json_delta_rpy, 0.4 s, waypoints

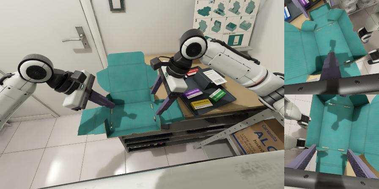R 398 -109 963, 0 27 -96, 100 1 0, 98. L 409 88 957, 3 -52 -85, -97 18 -15, 0. Base. Head -8 52. Camera 144 -10 1353, 61 -9 -79, -14 -99 0

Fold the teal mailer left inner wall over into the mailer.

{"right": {"position": {"x": 15.7, "y": -5.6, "z": -6.7}, "rotation": {"roll": -13.4, "pitch": -0.1, "yaw": 0.1}, "grip": 0.98}, "left": {"position": {"x": -14.2, "y": 52.1, "z": 18.7}, "rotation": {"roll": 2.6, "pitch": -12.1, "yaw": -22.4}, "grip": 0.41}, "head": {"pan": -0.2, "tilt": -0.1}}
